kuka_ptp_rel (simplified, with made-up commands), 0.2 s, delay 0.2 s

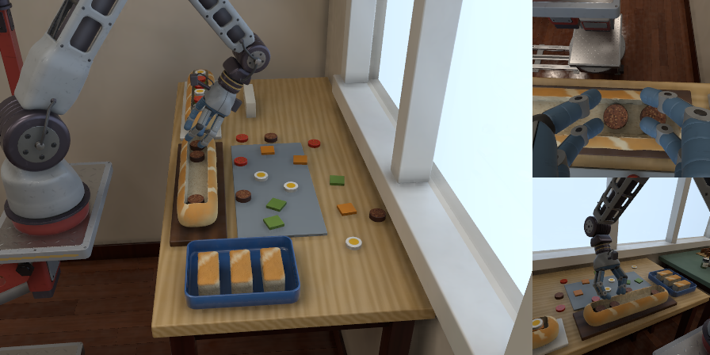R joints -28 32 111 15 70 -75, 587 232 115, -57 -3 -82, -6 100 0, 41, tips 18 -28 146, 18 28 147, -18 29 146, -18 -29 147. Torso joints 427. Base. Camera 651 -1032 779, 8 84 -54, 100 -9 0

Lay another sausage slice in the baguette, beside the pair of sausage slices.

PTP_REL {A1 -2.26, A2 4.42, A3 -8.14, A4 -3.44, A5 4.27, A6 -3.30}
GRIP(41.1)
